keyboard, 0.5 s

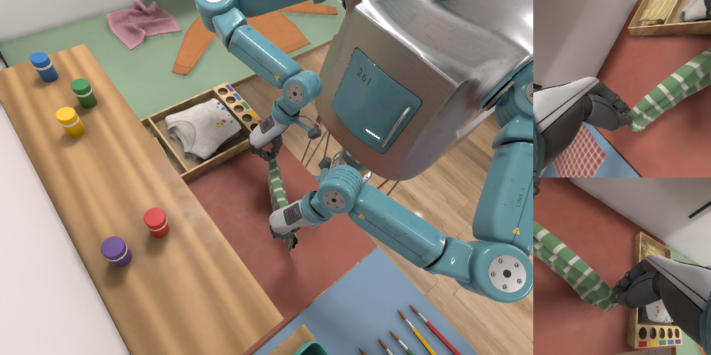R 88 705 496, 26 96 5, -94 26 -21, 0, tips 15 38 125, 22 51 126, 4 51 126. L 135 706 287, 25 97 7, 94 -26 21, 0, tips 16 -39 125, 23 -51 126, 5 -49 124. Base. Camera 866, 10 85 52, 99 -11 0

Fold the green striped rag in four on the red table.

-
